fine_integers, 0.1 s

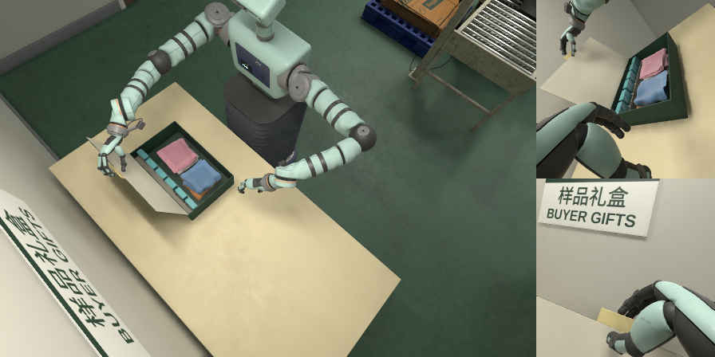R 758 24 323, 33 64 -69, 91 -1 42, 26, tips 13 22 104, 18 59 105, 3 62 105. L 453 338 167, 6 -6 -100, -66 75 -8, 49, tips 13 -8 105, 18 -70 105, 3 -70 105. Base. Camera 782 624 1257, -34 -23 -91, -68 73 7
75794,2373,32339,-17804,-20783,-11294,2584,1340,2228,10371,1777,5921,10475,342,6222,10454,45293,33838,16736,-10999,29065,-1225,4932,1254,-828,10462,1758,-7028,10547,320,-7011,10537,0,0,0

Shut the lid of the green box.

75578,2429,31766,-17799,-20786,-11280,2580,1279,1960,10452,1789,5836,10506,342,5822,10554,45286,33848,16739,-11001,29064,-1226,4946,1272,-851,10460,1755,-7049,10548,324,-6967,10540,-1,-5,-1
